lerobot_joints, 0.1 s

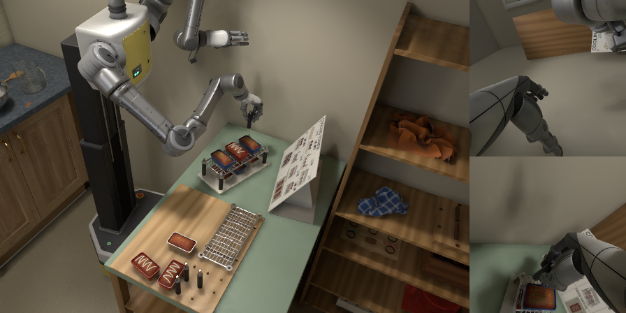R joints 50 15 -58 105 29 -81 42, 585 115 234, -1 0 -100, 77 63 -1, 10, tips 16 37 134, 25 64 135, 7 64 136, -11 58 132. L joints 144 24 -128 139 -107 101 -73, 456 232 515, 31 88 -37, -92 18 -35, 104, tips 9 10 133, 25 -112 135, 6 -113 135, -11 -113 131. Torso joints 930. Camera 836 -1297 1245, -16 74 -66, 96 27 7
{"right_j1.pos": 50.1, "right_j2.pos": 15.0, "right_j3.pos": -58.4, "right_j4.pos": 104.7, "right_j5.pos": 28.7, "right_j6.pos": -80.7, "right_j7.pos": 42.3, "right_grip.pos": 10, "right_thumb_x.pos": 16.4, "right_thumb_y.pos": 37.3, "right_thumb_z.pos": 134.1, "right_index_x.pos": 25.4, "right_index_y.pos": 63.7, "right_index_z.pos": 135.2, "right_middle_x.pos": 7.0, "right_middle_y.pos": 63.7, "right_middle_z.pos": 135.5, "right_ring_x.pos": -11.1, "right_ring_y.pos": 57.9, "right_ring_z.pos": 131.6, "left_j1.pos": 143.9, "left_j2.pos": 24.0, "left_j3.pos": -128.1, "left_j4.pos": 139.1, "left_j5.pos": -106.9, "left_j6.pos": 101.1, "left_j7.pos": -72.6, "left_grip.pos": 100, "left_thumb_x.pos": 8.8, "left_thumb_y.pos": 9.9, "left_thumb_z.pos": 133.1, "left_index_x.pos": 24.9, "left_index_y.pos": -112.5, "left_index_z.pos": 134.8, "left_middle_x.pos": 6.5, "left_middle_y.pos": -112.5, "left_middle_z.pos": 135.3, "left_ring_x.pos": -11.4, "left_ring_y.pos": -113.3, "left_ring_z.pos": 131.3, "t1.pos": 929.9}

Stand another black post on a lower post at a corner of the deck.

{"right_j1.pos": 50.3, "right_j2.pos": 13.0, "right_j3.pos": -59.9, "right_j4.pos": 100.8, "right_j5.pos": 29.0, "right_j6.pos": -76.5, "right_j7.pos": 39.7, "right_grip.pos": 0, "right_thumb_x.pos": 17.4, "right_thumb_y.pos": 56.4, "right_thumb_z.pos": 127.0, "right_index_x.pos": 23.4, "right_index_y.pos": 52.5, "right_index_z.pos": 131.3, "right_middle_x.pos": 6.0, "right_middle_y.pos": 55.6, "right_middle_z.pos": 132.0, "right_ring_x.pos": -11.1, "right_ring_y.pos": 57.9, "right_ring_z.pos": 131.6, "left_j1.pos": 144.0, "left_j2.pos": 24.0, "left_j3.pos": -128.0, "left_j4.pos": 139.1, "left_j5.pos": -106.8, "left_j6.pos": 101.1, "left_j7.pos": -72.7, "left_grip.pos": 100, "left_thumb_x.pos": 8.8, "left_thumb_y.pos": 9.9, "left_thumb_z.pos": 133.1, "left_index_x.pos": 24.9, "left_index_y.pos": -112.5, "left_index_z.pos": 134.8, "left_middle_x.pos": 6.5, "left_middle_y.pos": -112.5, "left_middle_z.pos": 135.3, "left_ring_x.pos": -11.4, "left_ring_y.pos": -113.3, "left_ring_z.pos": 131.3, "t1.pos": 929.9}
